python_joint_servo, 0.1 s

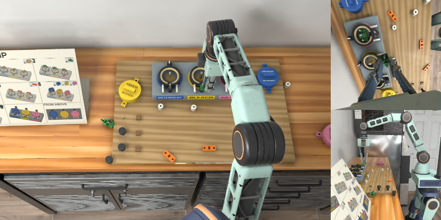R joints 9 23 16 85 -6 73 94, 540 24 157, 0 0 -100, -100 -7 0, 21. Torso joints 440. Base. Camera -56 187 1239, 42 -1 -91, -1 -100 1
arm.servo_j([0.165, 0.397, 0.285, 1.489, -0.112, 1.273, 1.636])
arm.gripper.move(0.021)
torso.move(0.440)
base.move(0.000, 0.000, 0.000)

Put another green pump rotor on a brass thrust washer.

arm.servo_j([0.128, 0.487, 0.270, 1.334, -0.128, 1.337, 1.681])
arm.gripper.move(0.011)
